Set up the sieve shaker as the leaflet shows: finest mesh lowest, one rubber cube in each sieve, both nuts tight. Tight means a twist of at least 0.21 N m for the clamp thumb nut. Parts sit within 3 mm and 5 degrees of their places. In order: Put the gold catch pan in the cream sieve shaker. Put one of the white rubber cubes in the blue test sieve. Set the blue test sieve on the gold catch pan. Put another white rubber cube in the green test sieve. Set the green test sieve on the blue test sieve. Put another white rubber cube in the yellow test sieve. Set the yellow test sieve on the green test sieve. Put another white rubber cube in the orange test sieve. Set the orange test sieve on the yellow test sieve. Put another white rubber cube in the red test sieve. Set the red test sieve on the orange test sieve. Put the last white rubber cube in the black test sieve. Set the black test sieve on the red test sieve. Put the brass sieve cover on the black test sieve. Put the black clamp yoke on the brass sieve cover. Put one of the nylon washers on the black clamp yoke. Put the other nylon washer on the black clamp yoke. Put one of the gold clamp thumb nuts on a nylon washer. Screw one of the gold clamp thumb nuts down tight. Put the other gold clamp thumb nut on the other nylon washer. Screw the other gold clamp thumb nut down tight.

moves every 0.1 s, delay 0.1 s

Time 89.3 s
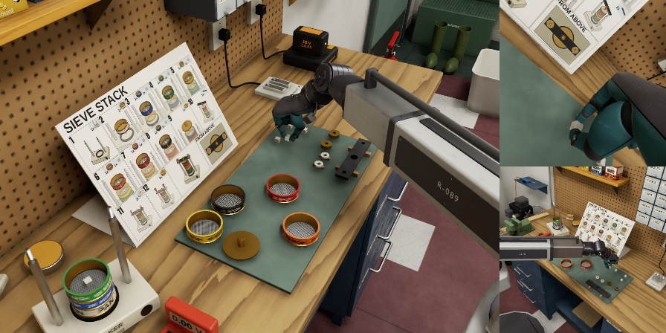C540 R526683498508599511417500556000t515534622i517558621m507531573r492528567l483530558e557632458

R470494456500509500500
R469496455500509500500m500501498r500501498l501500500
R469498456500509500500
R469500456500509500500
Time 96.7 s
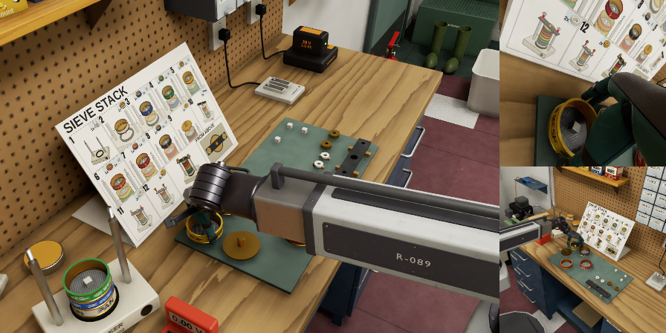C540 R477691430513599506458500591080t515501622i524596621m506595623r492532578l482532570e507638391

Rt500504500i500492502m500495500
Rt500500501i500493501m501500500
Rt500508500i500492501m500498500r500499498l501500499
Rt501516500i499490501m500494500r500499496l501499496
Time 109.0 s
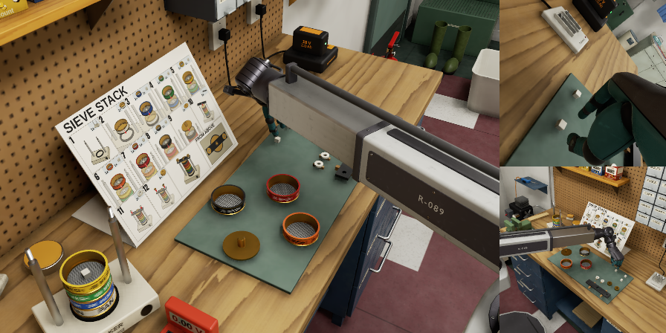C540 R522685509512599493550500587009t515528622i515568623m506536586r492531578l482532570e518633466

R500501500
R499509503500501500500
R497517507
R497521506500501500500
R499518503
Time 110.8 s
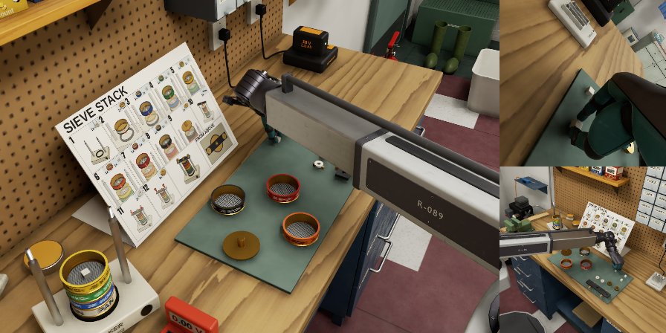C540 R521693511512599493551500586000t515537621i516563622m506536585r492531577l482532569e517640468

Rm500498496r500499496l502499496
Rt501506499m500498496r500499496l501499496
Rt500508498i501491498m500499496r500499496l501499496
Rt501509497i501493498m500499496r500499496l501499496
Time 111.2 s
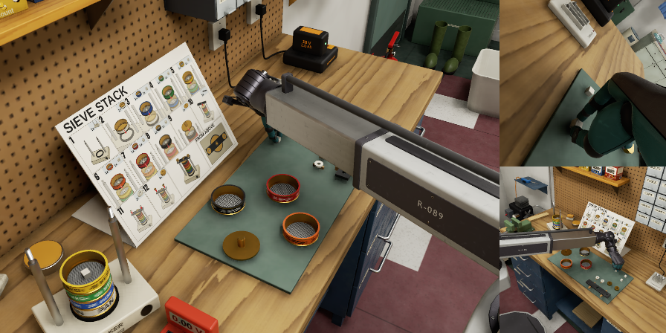C540 R521693511512599493551500586000t515538622i516561622m507533580r492530572l483530563e517640468

Rm500499496r500499496l501500497
R499500500m500499496r500499496l500500497
Rm500499496r500499496
Rm500499496r500499496l500501498
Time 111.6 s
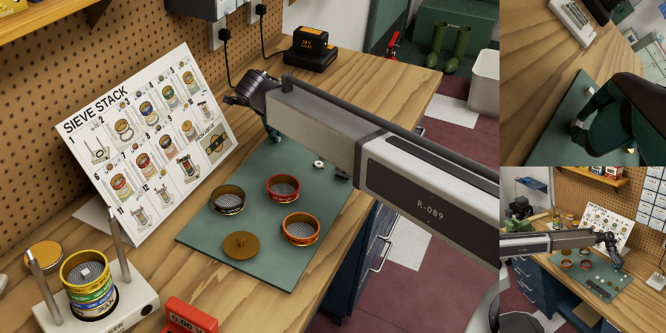C540 R521693511512599493551500586000t515538622i516562622m507532575r492529568l484530559e517640468

R500500500
Rm500500497r500500497l500501499
hold
R500494500
R500484500
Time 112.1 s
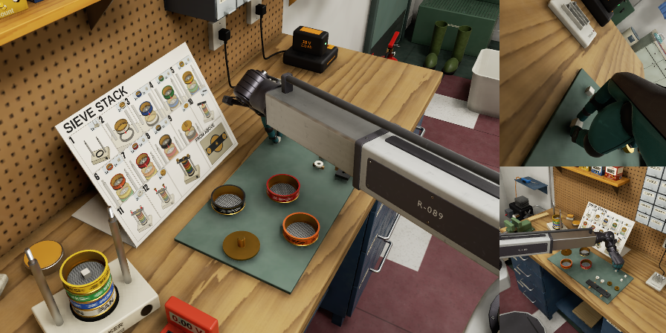C540 R521693511512599493551500586000t515539622i516562622m507532571r492528565l483531557e517640468

R500477492500502500500m500500499r500501498
R502474478500504500500
R503478464500507500500
R504485455500508500500
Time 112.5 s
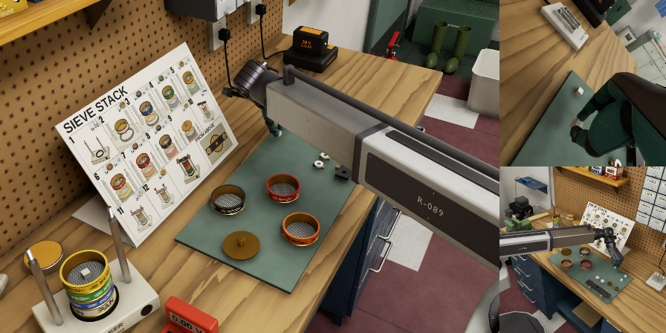C540 R522684505512599493554500584000t515539622i516562622m507532570r492529564l483531557e517631460

R505491451499509500500
R505495449499509500500
R505497449499510499500
R505499449499510499500
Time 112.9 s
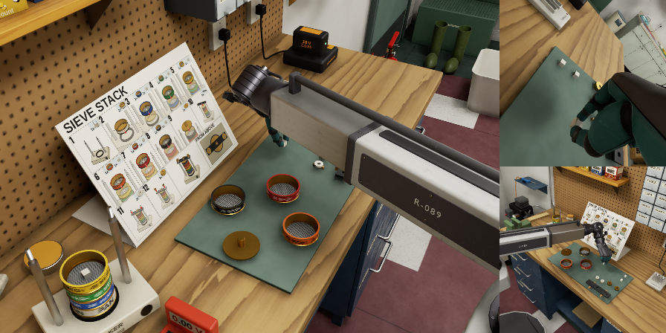C540 R524680484510599492565500576000t515539622i516562622m507532570r492529564l483531557e518629443

R505500449499509500500
R505500449499509500500
R505500448499510499500
R505501449499510499500
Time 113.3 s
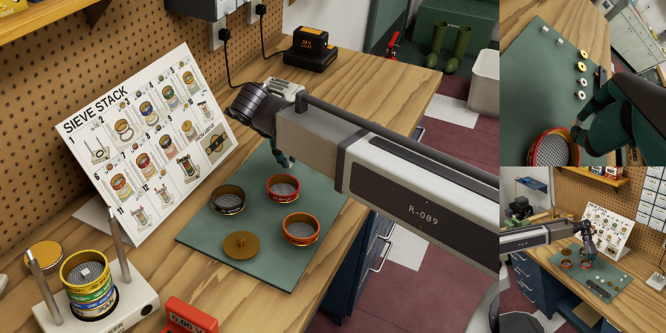C540 R525680462509599491574500567000t515539622i516562622m507532570r492529564l483531557e520628425

R505502450499509500500
R504503450498509500500
R504505451498509500500
R505508453499509499500
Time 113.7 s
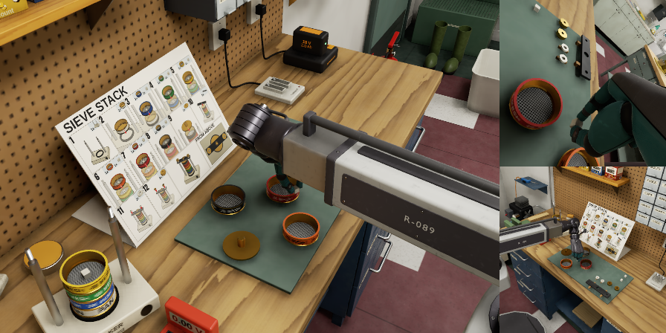C540 R527680441507599489582500557000t515539622i516562622m507532570r492529564l483531557e521629409

R504509460499508499500
R502510472499506500500
R501508484
hold
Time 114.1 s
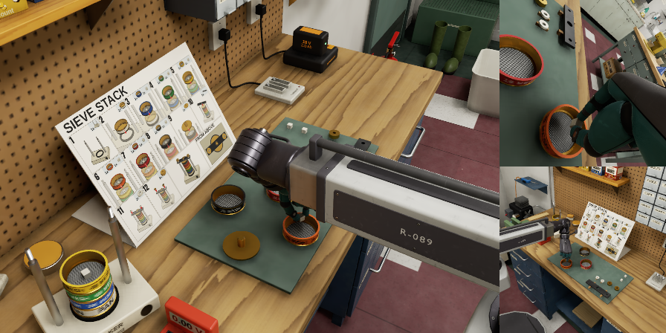C540 R529684426506599488587500548000t515539622i516562622m507532570r492529564l483531557e522632400

R500501500499501500500
hold
hold
hold
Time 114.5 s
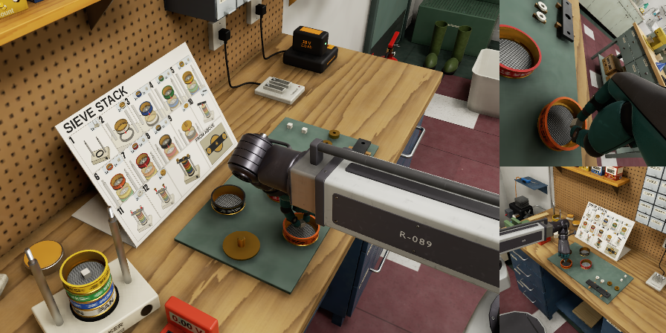C540 R529685425506599488588500548000t515539622i516562622m507532570r492529564l483531557e522632400

R501508505500499499500
R501516508i501494499l501500501
R501520507t501508497i501495499m500500501l501500502
R501518503t501507497m500500502r499501500
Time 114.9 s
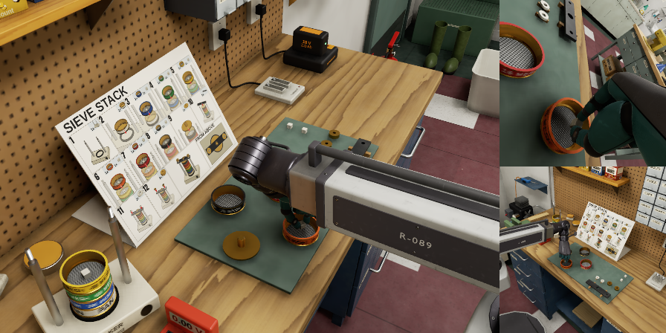C540 R529688427507599488588500548000t515539622i516563622m507532570r492529564l483531557e522635401

R500511501t501506498l501500503
Rt500504498i500496499r499500500l500500502
Rt500501500i500498500m500500499r500500499l501500500
Rt500499500i500501500l500500499
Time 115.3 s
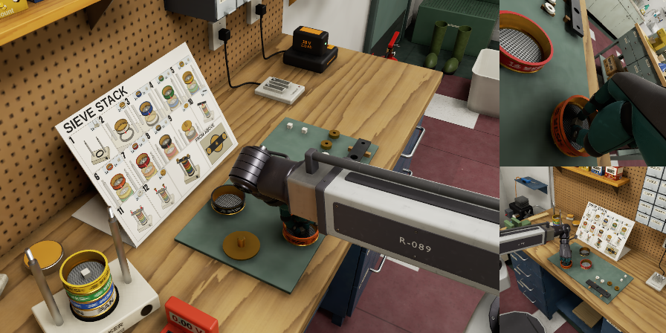C540 R529693427507599488588500548000t515539621i516563622m507532572r492529565l483531558e522639401

R500500501
Rt500499500i500501500
Rt500499500i500501500
Rt500499500
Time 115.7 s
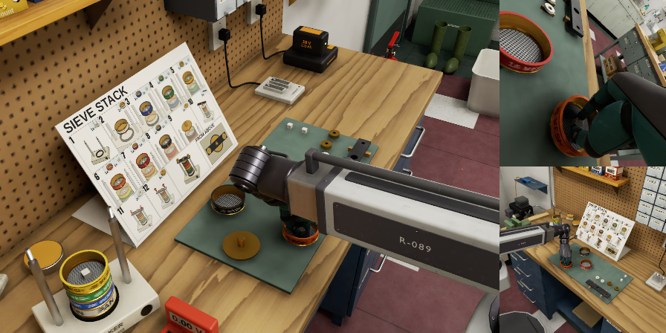C540 R529693427507599488588500548000t515538621i516565623m507532571r492529565l483531557e522639401

hold
Rt500497500i500501500m500501503r500500503l500500502
Rt500493500i500502500m500499507r500501507l501499506
Rt500493500i499502500m500502511r499501506l500499508
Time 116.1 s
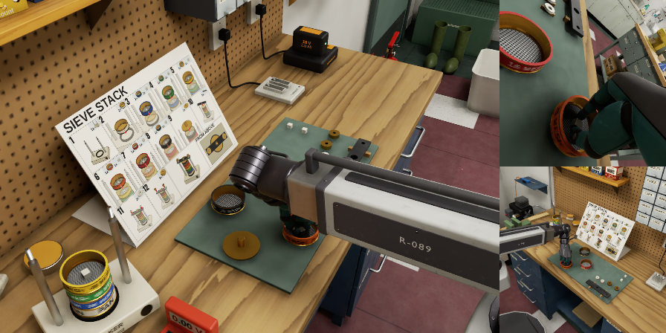C540 R529693427507599488588500548000t515536621i516566623m507532572r492529565l482531557e522639401

Rm500502506l500501506
R500499501m500502504r499501503l500501504
R501491502t500494501i500504500m500501503r500501503l500501503
R502482503t500493501m500501505r500501503
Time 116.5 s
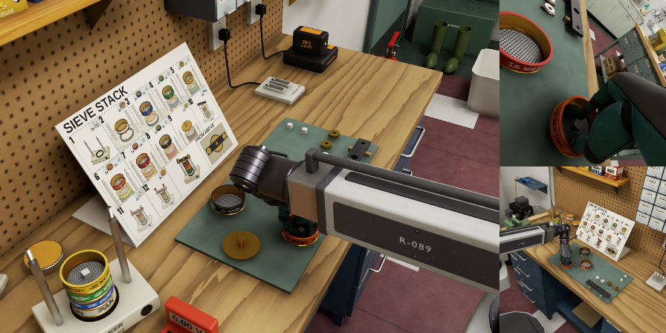C540 R529692427507599488588500548006t515530621i515567623m507534581r491530572l482531564e522639401

R501478503t500495500m500501503r500501503l500501502
R500480502m499502503l500501502
R500488501r500500502l500501502
Rl500501504
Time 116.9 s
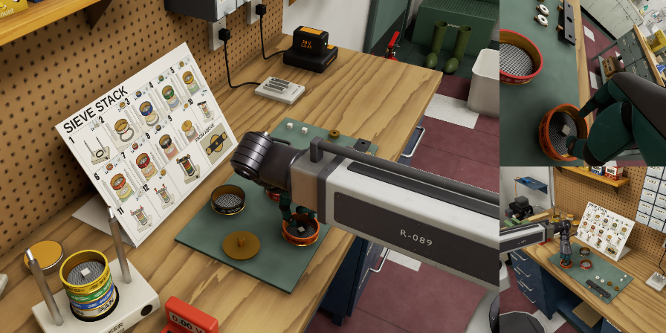C540 R530684428507599488588500548014t515524622i515571623m507535585r491532576l482532567e523632402

Rm500500501
Rl500500502
hold
Rt500496501i500505500m500502503
Rt500486502i501516499m499512518
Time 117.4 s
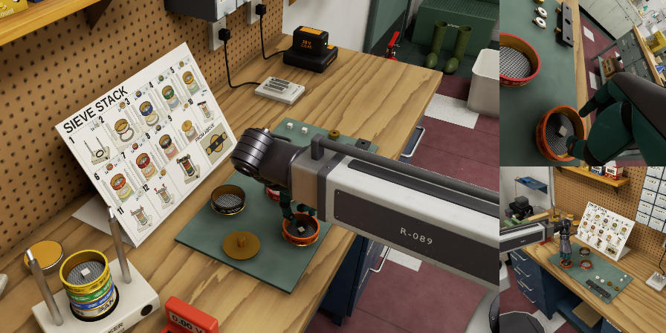C540 R530683428507599488588500548016t515524622i515572623m506537587r492532578l482532570e523631402

Rt500475502i503523498m498539534
Rt500473500i506525496m500559532
Rt500478498i506518496m501550518
Ri506510497m502534503
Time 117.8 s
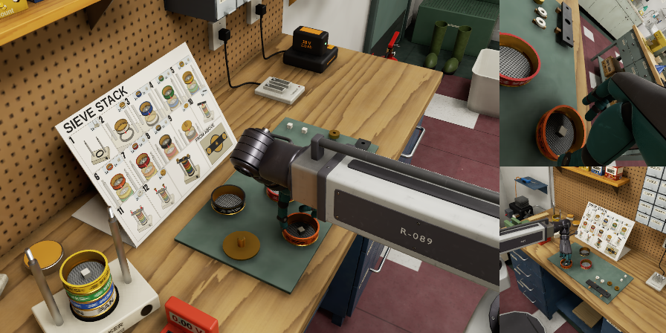C540 R530683428507599488588500548085t515495623i520600620m505590624r492532578l482532570e523631402

Rm501515499
hold
R499502501t500502500i500498501m500498500
R499508501i500499500m500500499
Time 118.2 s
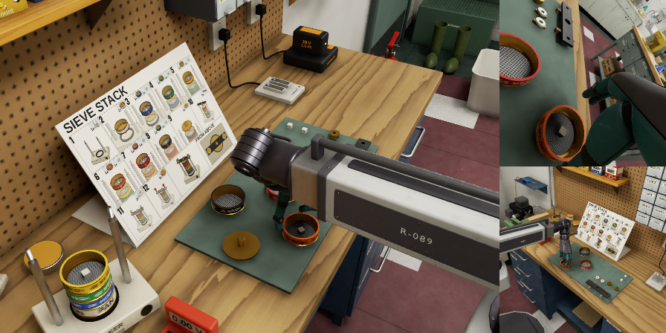C540 R530684428507599488588500548093t515490622i524603619m506604623r492532578l482532570e523631402

R499516500t500507501i500497501m500497500r500499499l501500500
R499519500t500501500i500499500m500499500r499500500
R499518500t500502500
R499511501t500508501i500497501m500495501r500500498l500500499
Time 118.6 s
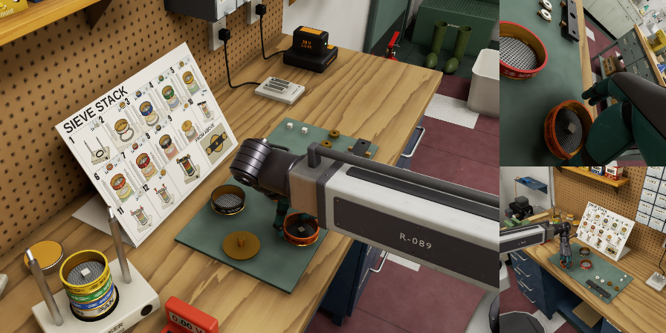C540 R529690428507599488588500548092t515494622i524601620m506602623r491531578l482532570e522636402

Rt500501500i500502500m500499500r501500500l500501501
Ri500499501
Rt500503500m500498500r500500499l501500501
Rt500499499i500499500m500500499r499500500
Rt500503500i500497501m500496500
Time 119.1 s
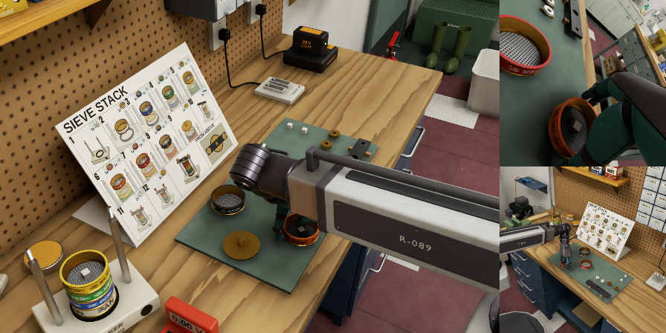C540 R529692428507599488588500548086t515499622i524600620m506598623r491531578l482532570e522638402

Rt500504500i500494502m500494500
Rt500504500i500491502
Rt500503500i500494502m500495500l500501501
Rt500503500i500501500m500495500
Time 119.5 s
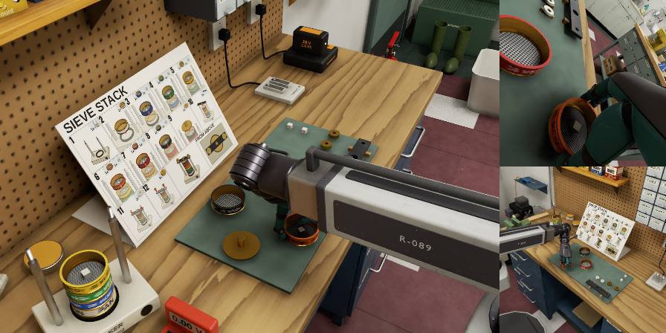C540 R529692428507599488588500548076t515501622i524593622m506592623r491532578l481532571e522638402

Rt500499500i500496501m501500500
Rt500506500i500491501m500497500r500499498l501500499
Rt501514500i499487502m500494500r501499496l502499496
R500499501t501521499i499488501m500491499
R500490501i499490501r500499496l502499496
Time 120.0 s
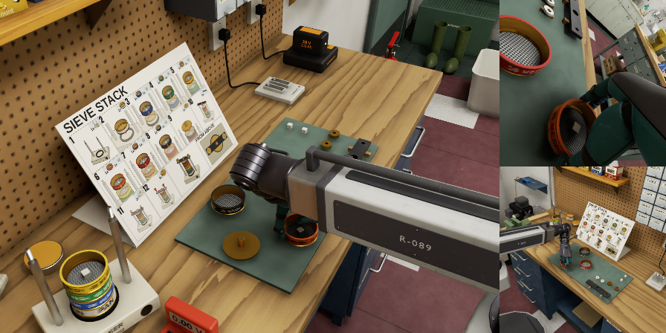C540 R529691428507599488588500548073t515502622i524590623m506590623r492531576l482531567e522638402

R500481501t501521499i499488501m500492499r500499496l502499496
R500477501r500499496
R500478501r500499496l501499496
R499487501t502520499r500499496l501499496
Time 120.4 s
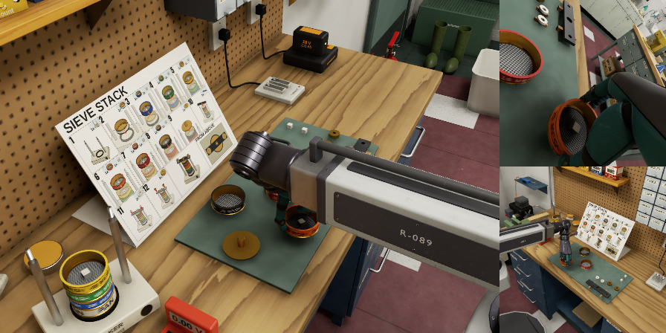C540 R529684428507599488588500548073t515502622i524590623m506590623r492530572l484530563e523632402

hold
Rr500499496l500500498
R500500501
R499499500t501520499r500499496l500501499
R494495494499496500500
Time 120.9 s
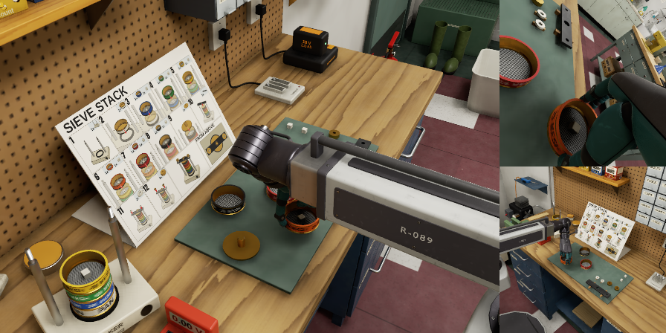C540 R529682428507599488588500548073t515502622i524590623m506589623r492528568l483530559e522630402

R486489487499492500500
R478482480500487500500r500500497l500501499
R472478475500484500500
R469476472500482500500
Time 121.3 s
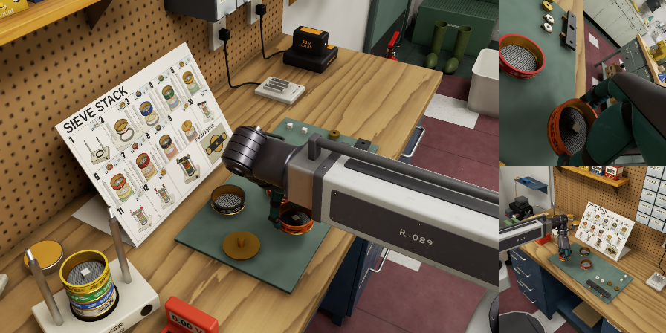C540 R524677423508599488582500557073t515502622i524590623m506589623r492528566l483530558e519626395

R467475473500481500500
R466475475499481501500
R465475476499481501500r500501498
R465476478499482500500
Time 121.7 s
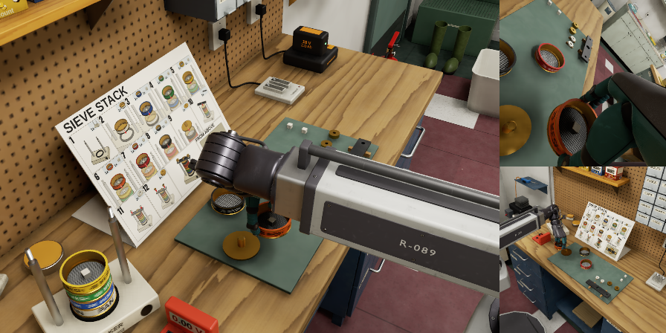C540 R509665410511599492561500579073t515502622i524590623m506589623r492528565l483531557e510616378

R465477479499482500500
R465477481499481501500
R465476482500481501500
R464476483500481501500
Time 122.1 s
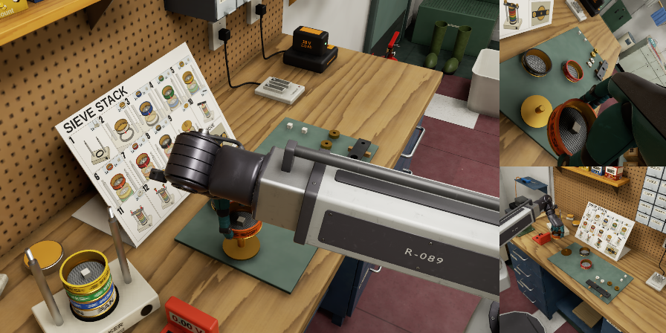C540 R494655401514599495537500593073t515502622i524590623m506589623r492529564l483531557e503607368

R462477483499481501500
R463477484499481500500
R462476485500481500500
R463476485500482501500
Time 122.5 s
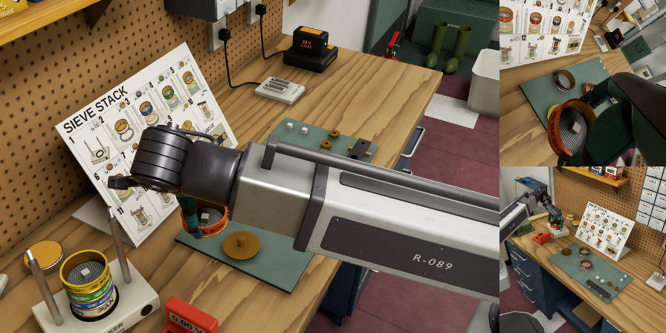C540 R480647394515599498514500599073t515502622i524590623m506589623r492529564l483531557e497601362

R463477485499482501500
R463477486499481501500
R462478486499481501500
R461481487499481501500
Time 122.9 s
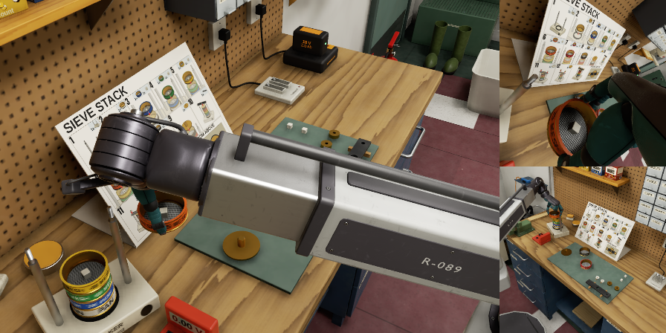C540 R462635387515599502483500599073t515502622i524590623m506589623r492529564l483531557e486590355

R460484489500481501500
R459488492500481501500
R459493494499481501500
R461498496499481501500
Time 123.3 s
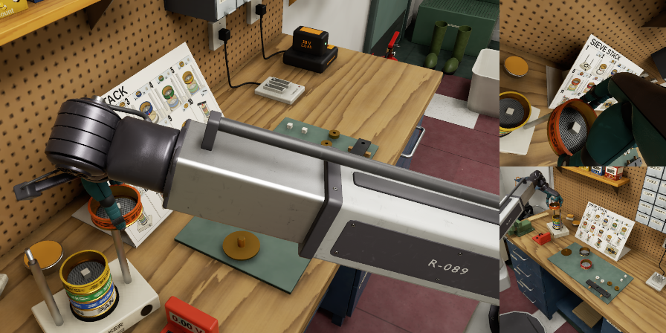C540 R448629382513599506460500592073t515502622i524590623m506589623r492529564l483531557e479586353

R464504497499482501500
R473520498500488501500
R482536500500494501500
R491547501500497501500
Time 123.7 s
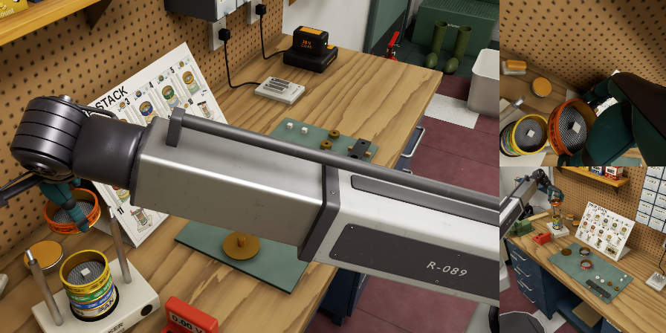C540 R433632380512599508439501579073t515502622i524590623m506589623r492529564l483531557e471588353

R498548502
R501541502
R501530502
R501515502
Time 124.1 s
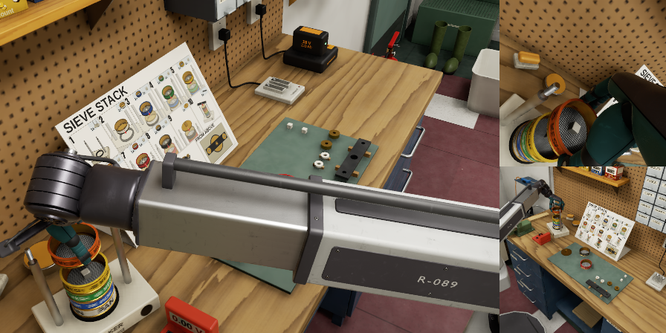C540 R430652380511599509437500578073t515502622i524590623m506589623r492529564l483531557e470606353

hold
R500500501
R500500501
Ri499489501m500493500
hold
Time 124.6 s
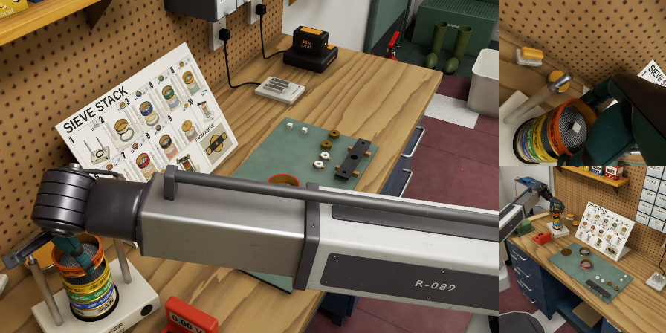C540 R430654380511599509437500578073t515502622i524590623m506589623r492529564l483531557e470607353

R500499502
hold
R501500502
R501500502
hold
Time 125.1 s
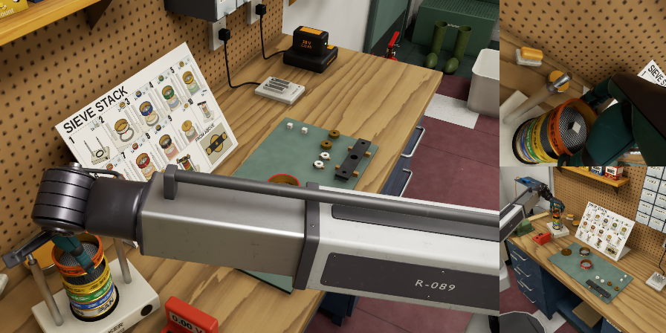C540 R431654380511599509437500578073t515502622i524590623m506590623r492529564l483531557e470607353

hold
R501506500
R501511499
R501512500
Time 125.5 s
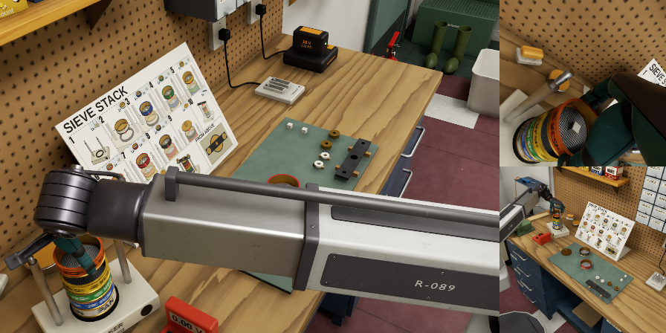C540 R431657380511599509437500578073t515502622i524590623m506590623r492529564l483531557e470609353

R500509501
R500507501
R500506501
hold
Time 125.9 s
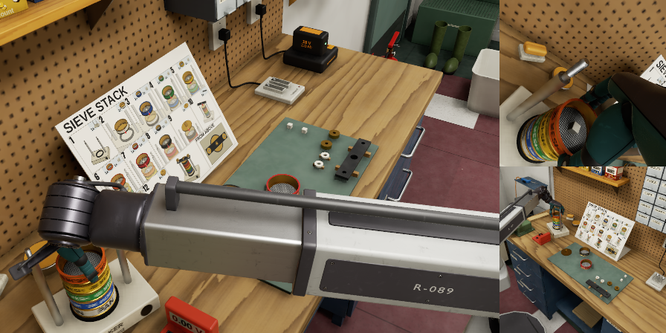C540 R431660380511599509437500578073t515502622i524590623m506590623r492529564l483531557e470612353

hold
R501500501
hold
hold
hold
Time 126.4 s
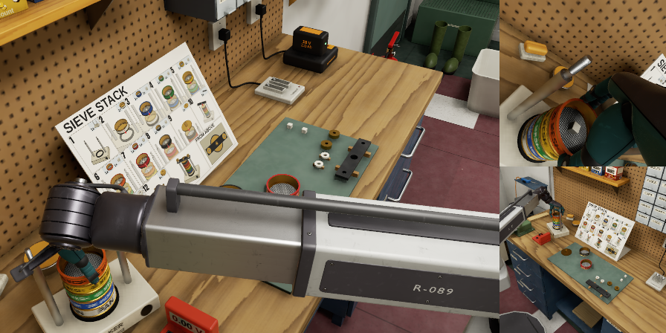C540 R431660380511599509437500578076t515501622i525592622m507591623r492529564l483531557e471612353

Rt500510500i499495501m500496500
Rt501500500i501500500m501500500r500500499
Rt500499500i500501500m500501500r500500499
Rt500499500r499500500
Rt500499500m500501500r499500500
Rt500499500i500501500m500501500r500500499
Rt500495500i500505499m500505500r500500501l500500501
Rt500493500i500508498m500507500r500501507l500501504
Rt500496500r500501506l500500506
Rt500500499i500502500l500500510
